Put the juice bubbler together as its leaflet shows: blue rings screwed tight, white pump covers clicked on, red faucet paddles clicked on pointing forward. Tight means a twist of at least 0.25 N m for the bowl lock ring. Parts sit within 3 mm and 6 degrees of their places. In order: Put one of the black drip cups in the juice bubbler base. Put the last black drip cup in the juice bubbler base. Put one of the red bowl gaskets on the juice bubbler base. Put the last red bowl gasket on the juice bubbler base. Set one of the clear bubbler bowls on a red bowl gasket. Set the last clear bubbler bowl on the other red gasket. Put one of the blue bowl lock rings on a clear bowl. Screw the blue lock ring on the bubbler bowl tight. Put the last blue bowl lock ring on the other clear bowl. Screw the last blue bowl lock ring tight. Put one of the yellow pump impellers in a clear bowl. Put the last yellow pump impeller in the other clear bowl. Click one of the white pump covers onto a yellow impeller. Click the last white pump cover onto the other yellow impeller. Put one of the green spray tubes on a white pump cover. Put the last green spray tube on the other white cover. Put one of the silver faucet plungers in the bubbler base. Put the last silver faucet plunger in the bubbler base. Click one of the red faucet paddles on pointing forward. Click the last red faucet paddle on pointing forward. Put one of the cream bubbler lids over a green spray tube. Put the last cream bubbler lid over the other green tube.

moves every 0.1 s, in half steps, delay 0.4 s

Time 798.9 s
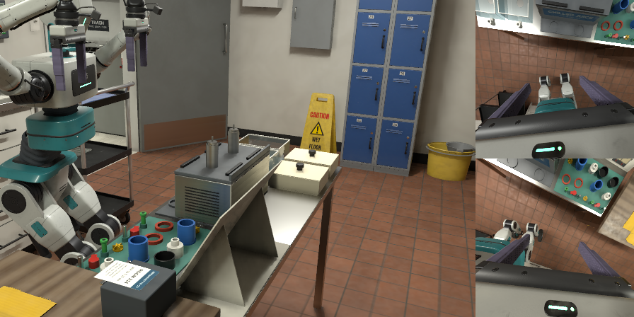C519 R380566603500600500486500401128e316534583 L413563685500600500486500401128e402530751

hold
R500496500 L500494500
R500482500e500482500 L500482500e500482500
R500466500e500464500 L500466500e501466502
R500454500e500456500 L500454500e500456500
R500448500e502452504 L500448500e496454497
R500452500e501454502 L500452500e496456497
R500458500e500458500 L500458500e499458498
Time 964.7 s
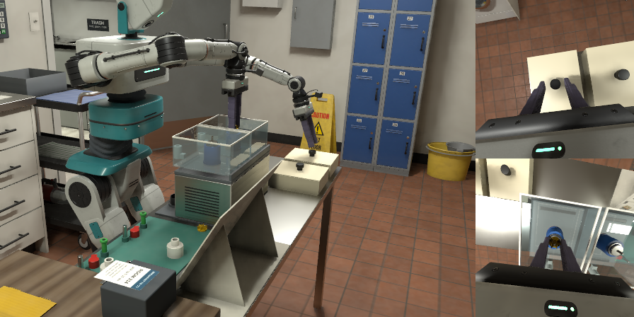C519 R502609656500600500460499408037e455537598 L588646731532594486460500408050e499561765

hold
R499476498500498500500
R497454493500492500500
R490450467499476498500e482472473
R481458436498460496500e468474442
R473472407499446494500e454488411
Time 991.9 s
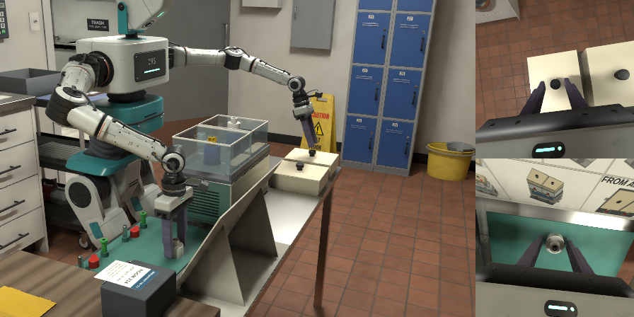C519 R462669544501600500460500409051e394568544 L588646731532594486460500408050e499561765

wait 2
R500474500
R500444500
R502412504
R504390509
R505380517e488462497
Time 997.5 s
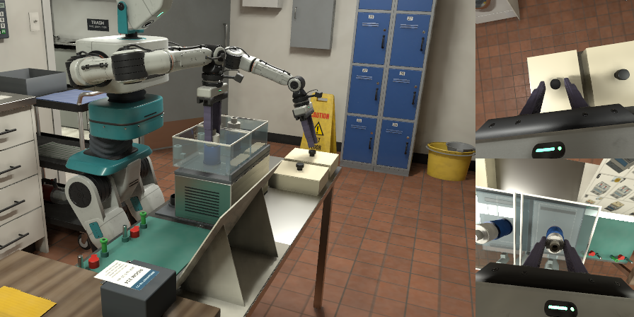C519 R484609615501600500460500408045e432544562 L588646731531594486460500408050e499561765

hold
R500500500500500500514
R500502500
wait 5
R500474500
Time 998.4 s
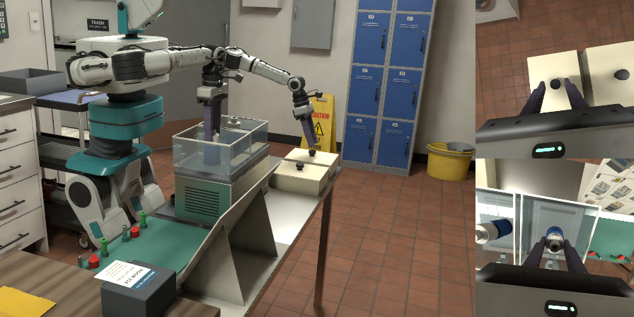C519 R484609615500600500460500408059e432544562 L588646731532594486460500408050e499561765

R499444498500500500477
R493420494e487458501
R485414487
R468436466
R450472445
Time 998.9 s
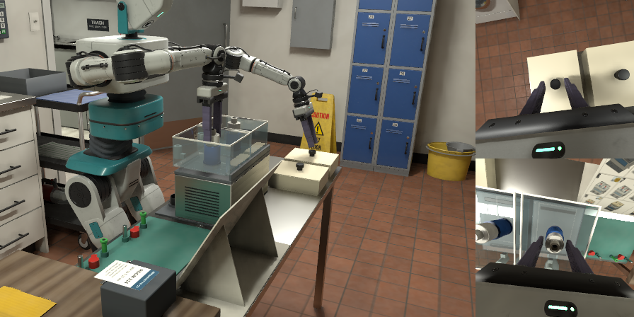C519 R484605615501600500460500408059e431542562 L588646731531594486460500408050e499561765

R434510429
R424536420
R423554418
R426562421e395538459
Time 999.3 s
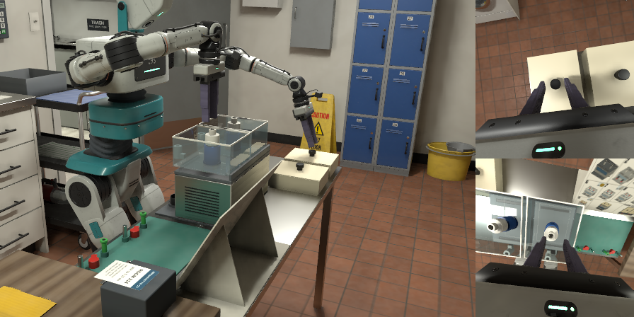C519 R477590608501600500460500408036e423537557 L588646731531594486460500408050e499561765

R428568425
R429570426
R429574426
R431574427
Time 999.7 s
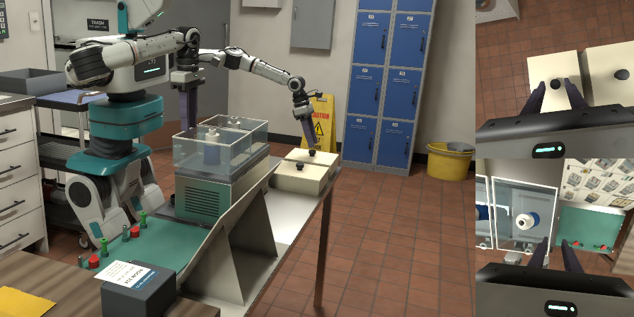C519 R463599593501600500460501408036e401545546 L588646731531594486460500408050e499561765

R431574427
R431574427
R431574427
R431574427
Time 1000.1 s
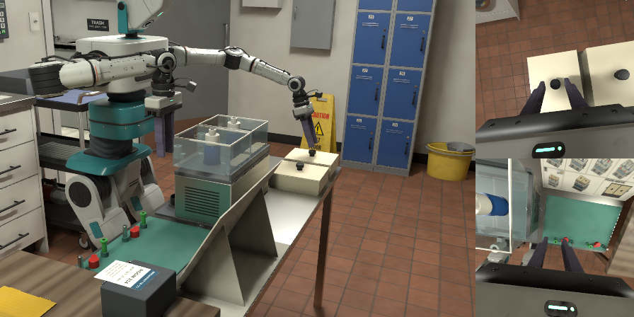C519 R445617574501600500460501408036e377554543 L588646731531594486460500408050e499561765

R431574427
R432572429
R435570432e455502522
R443564440e466506517 Le499502498
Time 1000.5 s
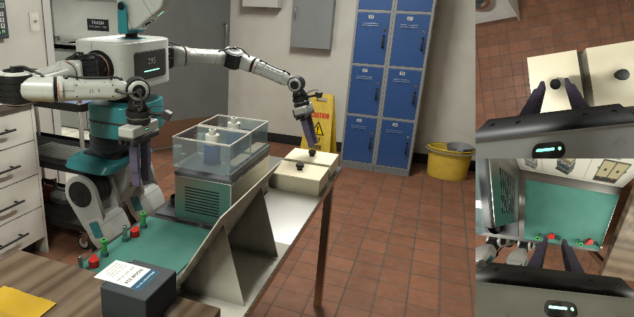C519 R430633558501600500461501408036e356558548 L588646731531594486460500408050e499561765

R460550459
R479536477
R490524491
R499510498
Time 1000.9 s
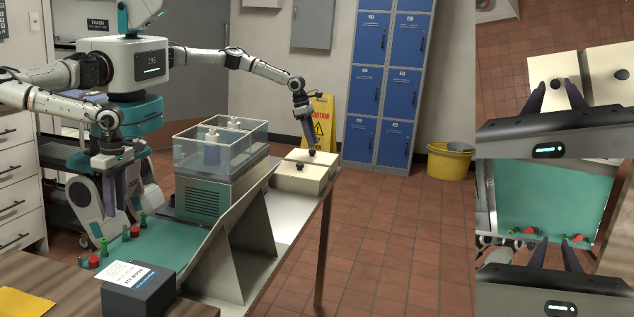C519 R417647545500600500460500408036e345559553 L588646731532594486460500408050e499561765

hold
R500500500
hold
hold
